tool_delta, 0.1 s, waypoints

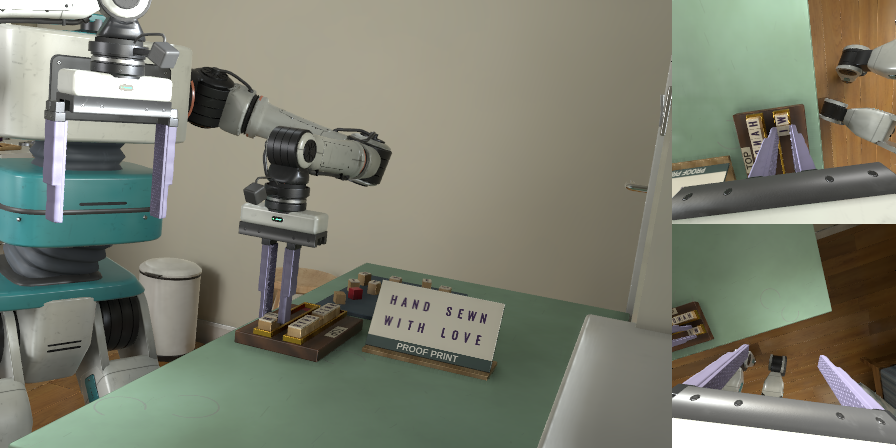R -262 191 1004, 0 100 0, -73 0 -68, 128. L -55 370 1240, 0 100 0, -93 0 37, 21. Base. Camera 418, 2 17 98, 99 -11 0

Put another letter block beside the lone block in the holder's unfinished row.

R500500500 L501499502500500498479 B500500500
